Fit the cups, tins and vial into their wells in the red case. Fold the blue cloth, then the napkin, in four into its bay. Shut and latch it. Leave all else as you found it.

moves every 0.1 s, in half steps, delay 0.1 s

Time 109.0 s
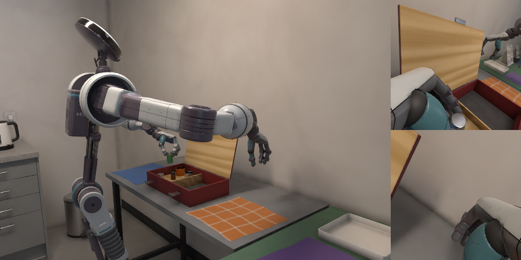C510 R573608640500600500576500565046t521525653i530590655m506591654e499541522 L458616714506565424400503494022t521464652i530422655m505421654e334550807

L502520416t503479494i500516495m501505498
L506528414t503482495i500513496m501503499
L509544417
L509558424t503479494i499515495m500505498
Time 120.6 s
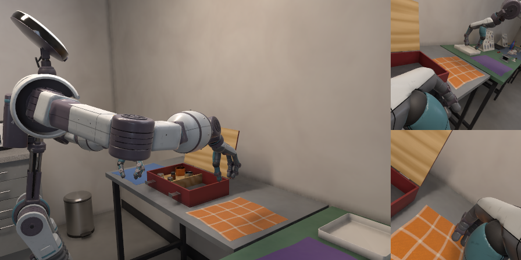C510 R528608588500600500577500564046t521525653i530590655m506591654e453541470 L416620634504568427400500494038t522471653i530413655m505413654e294590742

Le480546465
L499502498e481548462
Le482548458
Le482550453
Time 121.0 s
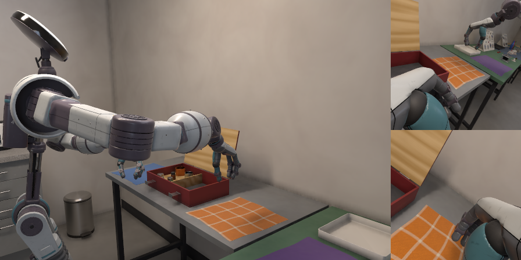C510 R528608588500600500577500564046t521525653i530590655m506591654e453541470 L416620634504568426400500494038t522471653i530413655m505413654e290600734

Le483550451
Le484552446
Le486552441
Le487554438
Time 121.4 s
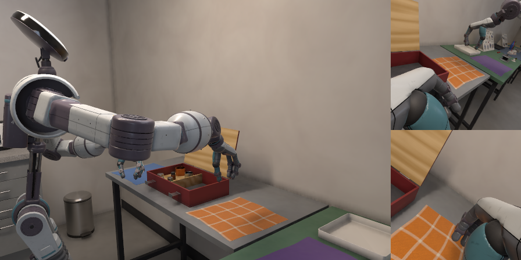C510 R528608588500600500577500564046t521525653i530590655m506591654e453541470 L416620634505568426400500494038t522471653i530413655m505413654e286611723

Le490554435
Le493554430
Le495552425
Le498550422
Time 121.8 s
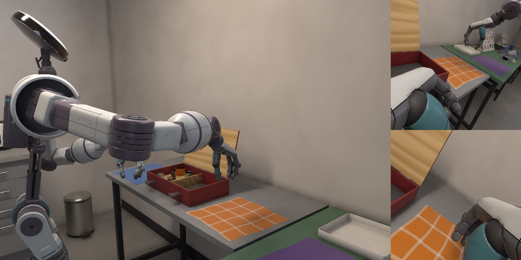C510 R528608588500600500577500564046t521525653i530590655m506591654e453541470 L416620635505568426400500494038t522471653i530413655m505413654e284623708

Le501546425
Le503528452
hold
hold
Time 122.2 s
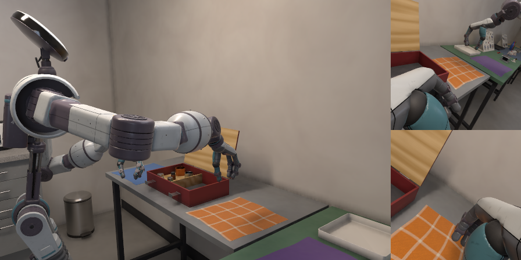C510 R528608588500600500577500564046t521525653i530590655m506591654e453541470 L416620634505567426400500493038t522471653i530413655m505413654e284629697

hold
hold
R486502520i500498500 L501506525501502502500
R471504543501502497500t501504500i500497500m500496500 L499512554499504503500
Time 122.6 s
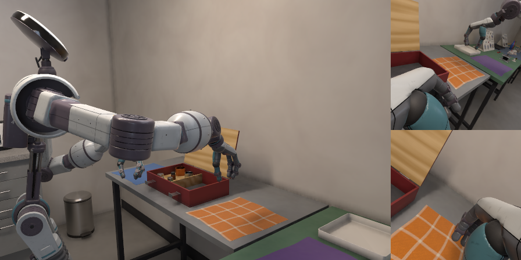C510 R527608588500600500577500564046t521525653i530590655m506591654e454541471 L416620635504568427400500494038t522471653i530413655m505413654e284628699

R457506568501504497500t501503500m500499500 L497518582498506505500
R447508585501504497500t501511498i500493498m500497499 L496522598500506504500e485462551
R441510591501502497500t500501500i500499500m500499500 L494520603503504503500e482464543
R439510587t500503500i500497500m500498500 L492518597505500502500
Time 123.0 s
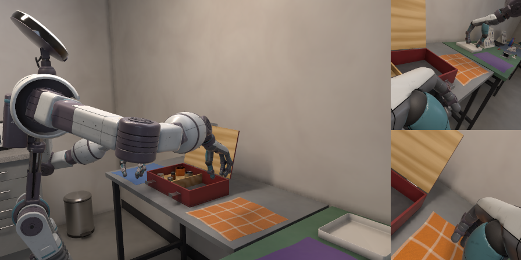C510 R519609601501600501578498563038t522529653i530586654m506589654e458545476 L415624650500568426400497497038t522471653i530413655m505413654e281622707

R438508586499502498500t501509499i500494499m500496500e535522559 L491514593508498503500
R439508587t500499500i500501500m500501500e536522567 L487514590510496503500
R440508589t500496501i500504501m500501501e534526573 L485512589511494502500
R438512590e534530577 L486512587513494501500
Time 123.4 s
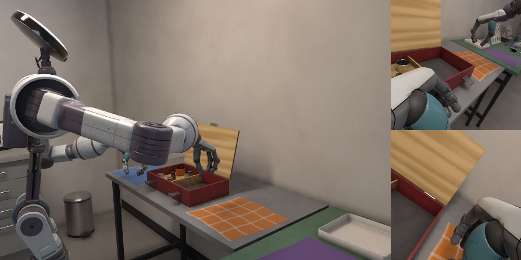C510 R505611623502600501579497562030t522534652i530583654m506587654e467552493 L413628673500572431400496496038t522471653i530413655m505413654e275612716

R437512588498500501500e532528584 L484510583515492499500
R439512587i500501500e530528589 L484510581517490500500
R440506589498500501500e527526593 L485508578517488500500
R440512589e522528598 L484512575517486500500
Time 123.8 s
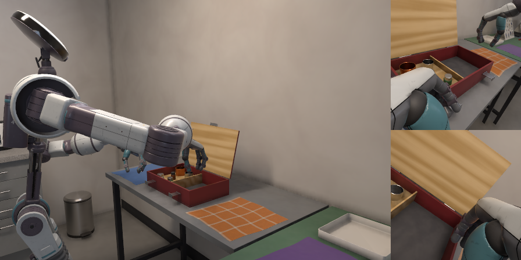C510 R491614642502600500579498561038t522529653i530587655m506588655e473558512 L410630692504579439401496489038t522471653i530413655m505413654e268606720

R442514590498500501500e519528600 L485512574517486500500
R442514590e513526602 L487512573517486500500
R443514592e509526603 L487516571518484502500
R445510592e504524606 L487516571518484502500
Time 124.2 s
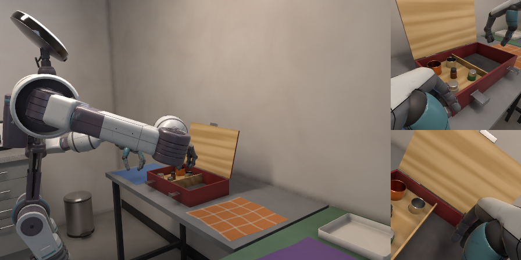C510 R480617659501600499579500561038t522529653i530587655m506588655e476562528 L407633707509585449402498479038t522471653i530413655m505413654e264602721

R447512591e499524605 L487516573518484502500
R448512593500500500500e494520607 L488514575519482504500
R446514593e489520607 L489516577519482504500
R448512593500502500500e484518604 L490516581519484504500
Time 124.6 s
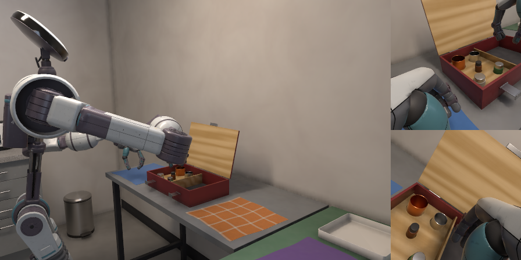C510 R467620682500600498579501561038t522529653i530587655m506588655e476568557 L404637725513592463406500465038t522471653i530413655m505413654e260600721

R448512593502502499500e479518602 L491516583517484506500
R448510593e473516598 L491514589518484508500
R447512591504500499500e470516595 L489514596518484508500
R448512588504502500500e468514591 L489514600519486510500
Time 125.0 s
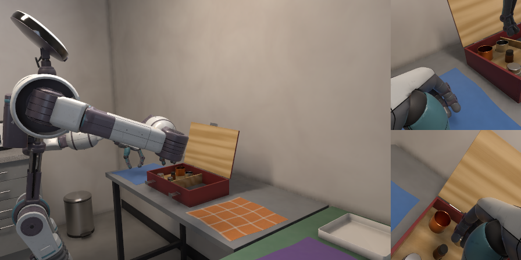C510 R457622700500600498580501560038t522529653i530587655m506588655e472571574 L403640742513596475410500456038t522471653i530413655m505413654e260598722

R448516584e464514584 L489514600519488510500
R451518581e462514579 L492512602519488510500
R454530577504500500500e459518573 L492516602517490511500
R457548572e457526566 L490522598517490511500
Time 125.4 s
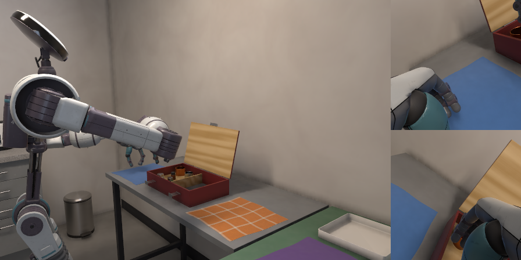C510 R445626721500600500580500560038t522529653i530587655m506588655e462574597 L400644768507599490415500447038t522471653i530413655m505413654e265595728

R465558560e458526552 L493520582514492508500
R475560546 L495520560511494507500
R485556529 L495518538508494503500
R492546518 L498514522505496502500
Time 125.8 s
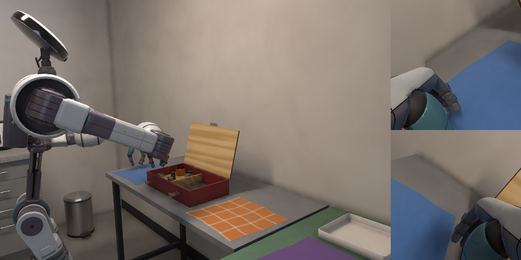C510 R438637732499600501580500559038t522529653i530587655m506588655e455579606 L398648783501600497418500443038t522471653i530413655m505413654e268594730

R495538510501498497500 L499512513503498501500
R495538508499498498500 L500512511503498501500
R497538508e488510509 L499512509
R497534508 L499510509500498500500
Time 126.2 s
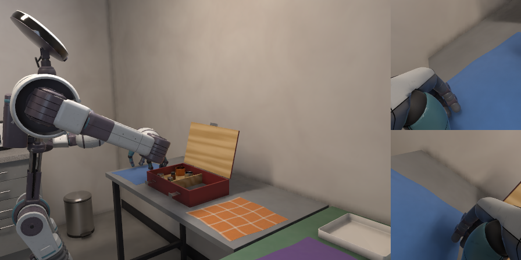C510 R437646735500600500580500560038t522529653i530587655m506588655e451583609 L398651787500600500419500441038t522471653i530413655m505413654e270596730

R498530507 L500508506500498500500
R498526505 L499506503
R501516502 L498504501
R500504500 L500502500
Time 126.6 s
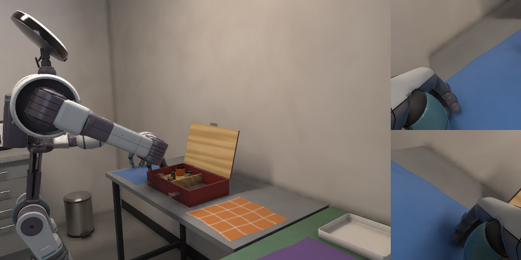C510 R436653737500600500580500560038t522529653i530587655m506588655e448585610 L398653789500600500420500440038t522471653i530413655m505413654e271596730

hold
hold
hold
R500502500 L500502500
R500504500 L500504500
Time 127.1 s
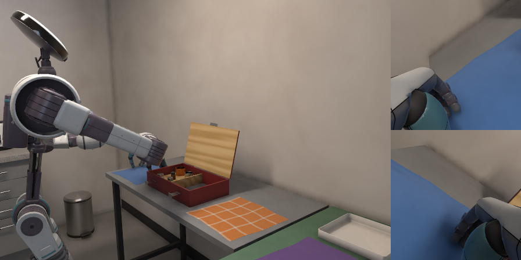C510 R436653737500600501580500560038t522529653i530587655m506588655e448586610 L398653789500600500420500440038t522471653i530413655m505413654e271597729

R500506500 L500506500
R500506500 L500508500
R500506500 L500508500
R500508500 L500506500
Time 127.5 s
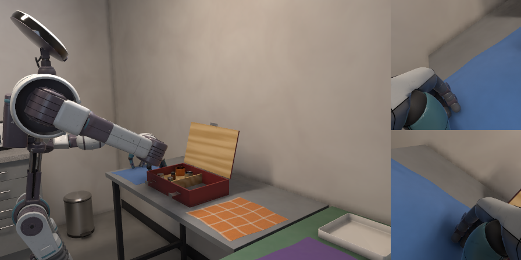C510 R436654737500600501580500560038t522529653i530587655m506587655e448586610 L397655789500600500420500440038t522471653i530413655m505413654e271597729

R500508500498500501500t500499500 L500506500
L500508500
R500506500m500500499 L500508500
Rt500502500i500498500m500497500 Lt500496500i500502500m500501500
Rt500505500i500494500m500494500 Lt500493500i500505500m500505500
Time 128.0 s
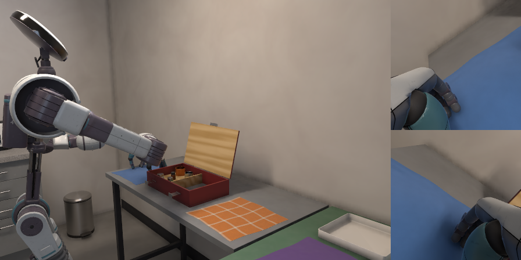C510 R436654737500600500580500560038t522529653i530587655m506587655e447586610 L397655789500600500420500440038t521471653i530413655m505413654e271597729

Rt500509500i500490500m500491500 Lt500490500i500509500m500508500
Rt500510500i500491500m500494500 L501508502t500494500i500511500m500510500
Rt500504500i500493499m500495500 L501506502t500495500i500505500m500505500
Rt500504500i500494499m500496500 Lt500495500i500505500m500505500
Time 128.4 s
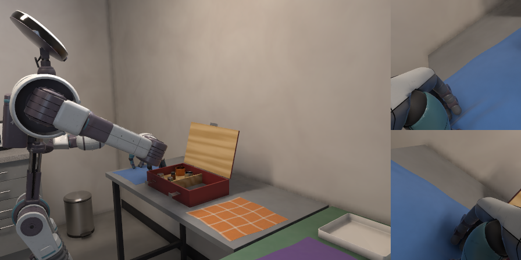C510 R436654737500600501580499560024t522537653i530581655m506579655e447586610 L397655788500600500420500440024t521465654i530420655m505420654e271597729

Rt500503499i500494498m500498499 Lt501492498i500505499m500502500
Rt501511497i500490498m500496499 Lt502484495i500510497m501505498
Rt502518494i500487496m500494497 Lt502480494i500513496m501506498
Rt502518494i500488496m500494498 Lt501487496i500508497
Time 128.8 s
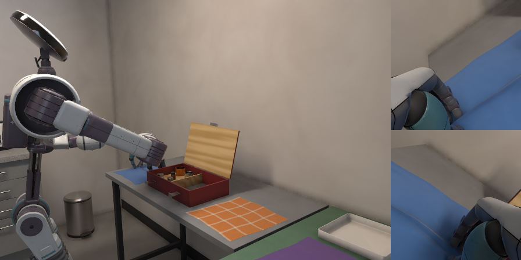C510 R436654737500600500580500560014t522541653i529574654m506576654e447586610 L397655788500600500420500440009t522456652i530428654m506425654e271597729

R502502499m500496499 Lt500494499m500502500
R502502499t500505499i500496499 L500504500t500497499i499503499
R502504499t500503500i500498500m500499500 Lt499500500i499501500m500499500
R500506500t500500501i500499500 L500506500t499503501i500500501m500499501
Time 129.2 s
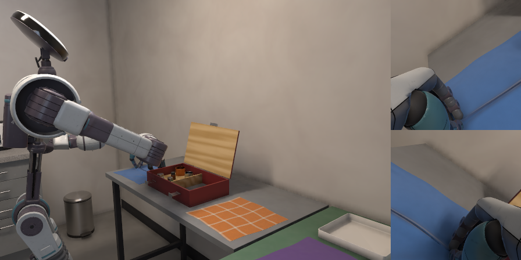C510 R436654737500600500580500560000t523552650i530567652m506571653e447586610 L398656789500600500420500440000t523449650i530431653m506430653e271598729

Rt500498501i500500501m500500501 Lt499504501i500499501m500498501
R500506500t499497501i500501501m500501501 Lt500504501
R500508500t499496501i500502501 Lt500504501i500498501
Rt499496501m500501501 L500508500i500497501
R500508500i500503501 Lt500504501
Rt499495501
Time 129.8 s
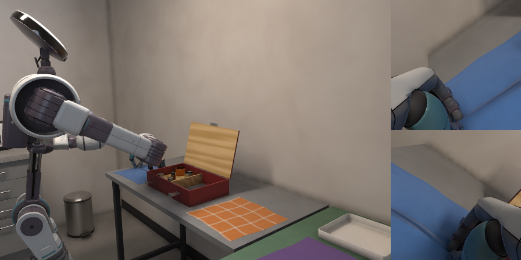C510 R436654737500600500580500560000t522548651i530567653m506571653e447586610 L398656788500600500420500440003t522453651i529431653m506428653e271598729

Lm500498501
Ri500503501m500502501
Rt500496502
Li500497501
R500506500i500503501
Rt500497501i500502501 L501506502t500502501i500498501m500499501
R501504502t500503499i500497500m500498500 L501504502t500496500i500502500m500501500
Rt501511497i500492498m500495499 Lt501488497i500506498m500504499
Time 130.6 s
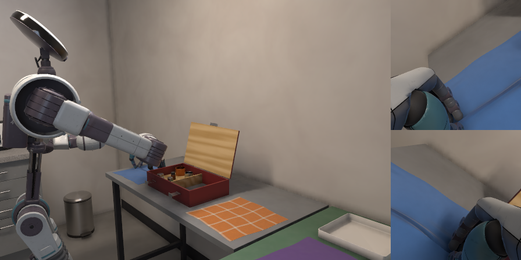C510 R436654737500600500580500560003t522548652i530569653m506572654e447586610 L398655788500600500420500440004t522454652i529431653m506428653e271598729

R500504500t502516494i500489496m500494498 Lt502483494i500510496m500505498
Rt502514495i500490496m500494498 Lt502485494i500510496m500505498
Rt502512495
hold
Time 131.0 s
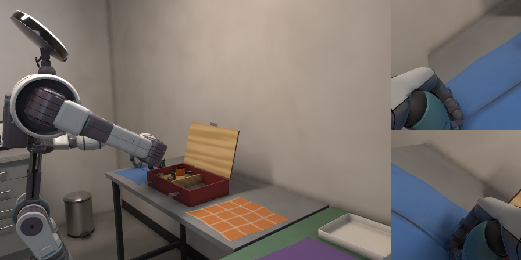C510 R436654737500600500580500560000t522553650i530565653m506568653e447586610 L398656789500600500420500440000t522450651i530432653m506433652e271598729

L500502500
hold
R500502500
R500500500 L500500500
R500496500 L500496500
R500490500 L500490500
R501484502 L500484500i499511496
R507472506 L506472504
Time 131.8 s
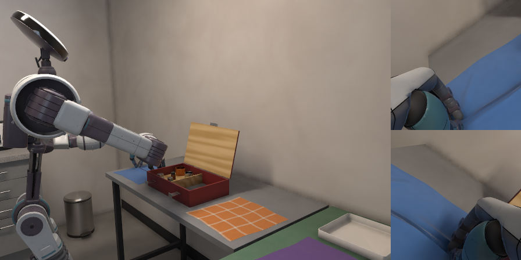C510 R436653737500600500580500560000t521553650i531565653m506567653e448585610 L398654789500600500420500440000t522450651i530432653m506433652e271597730

R513460512 L512460510
R520450518e511468513 L520450518t501485495m500502500
R523446521 L525444520
R530438527 L531438525
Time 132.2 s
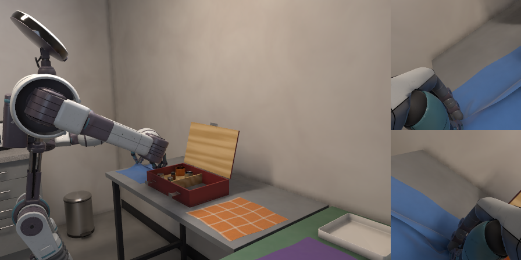C510 R440643740500600500580500560000t521553650i531565653m506567653e450580612 L401644791500600500420500440000t522450651i529432653m506433652e275593734

R535432531 L537432529t502485494i500512496m500503499
R544428537e507448525 L545428534t502484494
R551428538e516420530 L551426538
R554426540e512420532 L554426540500498500500i499512495
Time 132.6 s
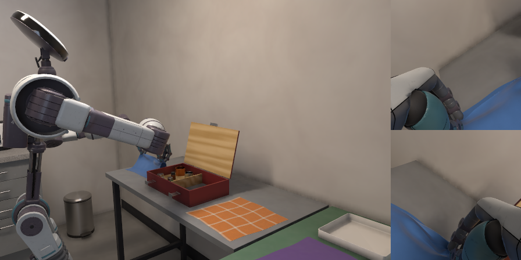C510 R447630746500600500580500560000t521553650i531565653m506567653e451573616 L408631797500600500420500440000t522450652i530432654m506434652e282590739

R552428540e502440529 L551430538m500503499
R542442531e496460523 L542440531
R530456523t502512496 L530454523
R516474513 L516474513i500513495
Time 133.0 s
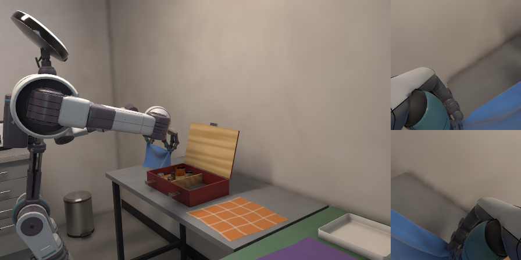C510 R458615754499600499580501560000t521553650i531565653m506567653e452559623 L419617805499600499420499439000t521450652i529432654m506434652e296587744

Ri499491496m500496498
Ri499490496
Rt502512495
hold
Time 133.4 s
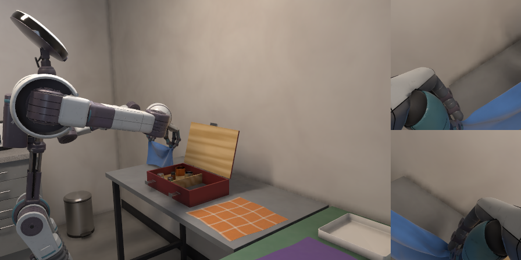C510 R459612756500600500580500560000t521554650i530566653m505567653e451557624 L421613807500600500421500439000t522450652i529432654m506434652e299586745

Rm501495498
hold
hold
hold
